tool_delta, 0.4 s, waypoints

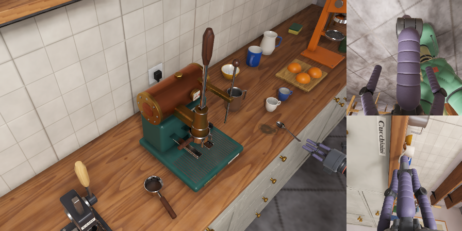R 582 981 804, -64 9 76, -56 -73 -39, 24. L 122 940 152, 0 100 0, 2 0 100, 102. Camera 995, 0 71 71, 100 0 0

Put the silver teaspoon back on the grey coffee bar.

R489513499499527425496 L500500500500500500500
